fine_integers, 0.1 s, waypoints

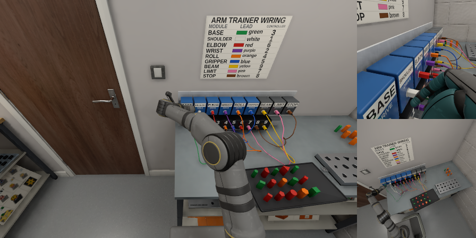R 653 100 211, 72 -3 -69, -2 -100 3, 13, tips 13 22 104, 13 58 105, 5 36 62. Base. Camera 26 159 667, 77 -1 -63, -1 -100 0
65285,9983,21097,28585,-26,12135,1292,1324,2150,10429,1309,5778,10547,526,3626,6204,0,0,0

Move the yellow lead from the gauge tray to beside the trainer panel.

61833,7869,22593,27000,3649,15207,1336,1335,2132,10432,1302,5794,10552,568,3698,6216,10,44,1
